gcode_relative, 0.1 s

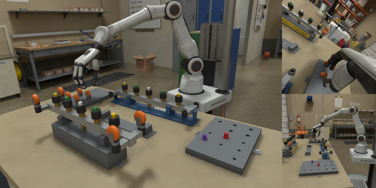R 692 -192 106, 6 0 -100, 99 14 6, 44, tips 21 34 176, 34 99 178, 9 99 178, -14 57 94, -30 55 84. Base. Camera 1085 815 402, -56 -76 -33, -79 61 -5

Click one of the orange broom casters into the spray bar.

G91 G1 X1.7 Y-1.7 Z-3.8 A0.0 B-0.1 C1.5 S43.3
